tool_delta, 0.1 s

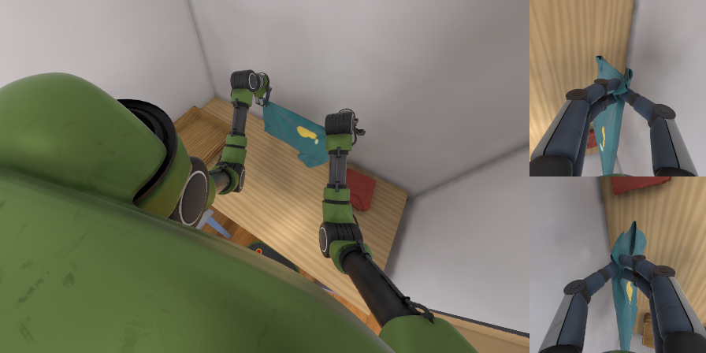R 309 604 506, 19 94 28, -52 34 -78, 0, tips 0 -6 146, 12 9 146, -12 10 147. L 4 605 711, 19 94 29, 52 -34 78, 0, tips 0 9 145, 12 -4 146, -12 -4 146. Base. Camera 960, 0 89 45, 100 0 0

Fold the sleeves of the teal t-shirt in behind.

R505525523501500500500t500524486i500483493m500481491 L495475522500500500501t500478488i500518491m500517491 B500500500
